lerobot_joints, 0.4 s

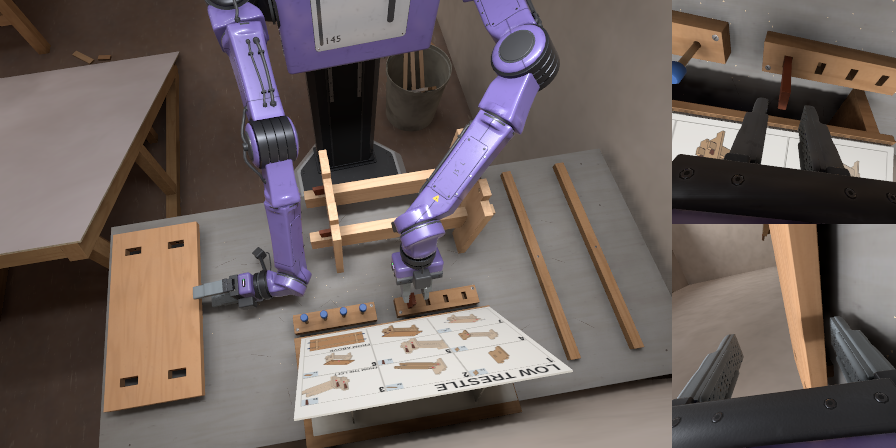R joints 76 -6 -14 47 -42 -94 87, 530 -461 66, -4 -99 -13, 0 13 -99, 88. L joints 97 2 52 64 -72 -57 79, 638 8 129, 37 -1 -93, 4 100 0, 33. Torso joints 766. Base. Camera 819 -171 1031, -39 4 -92, 20 98 -4
{"right_j1.pos": 76.4, "right_j2.pos": -5.7, "right_j3.pos": -14.1, "right_j4.pos": 47.3, "right_j5.pos": -42.3, "right_j6.pos": -94.1, "right_j7.pos": 86.9, "right_grip.pos": 93, "left_j1.pos": 96.7, "left_j2.pos": 1.7, "left_j3.pos": 52.0, "left_j4.pos": 63.8, "left_j5.pos": -72.1, "left_j6.pos": -56.5, "left_j7.pos": 79.2, "left_grip.pos": 35, "t1.pos": 765.6, "forward.pos": 0.0, "left.pos": 0.0, "turn_left.pos": 0.0}

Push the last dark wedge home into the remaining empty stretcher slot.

{"right_j1.pos": 76.3, "right_j2.pos": -5.7, "right_j3.pos": -14.1, "right_j4.pos": 47.1, "right_j5.pos": -42.3, "right_j6.pos": -94.1, "right_j7.pos": 86.8, "right_grip.pos": 93, "left_j1.pos": 95.0, "left_j2.pos": 0.9, "left_j3.pos": 51.0, "left_j4.pos": 62.5, "left_j5.pos": -73.2, "left_j6.pos": -55.0, "left_j7.pos": 79.0, "left_grip.pos": 35, "t1.pos": 765.5, "forward.pos": -0.1, "left.pos": 0.0, "turn_left.pos": 0.0}
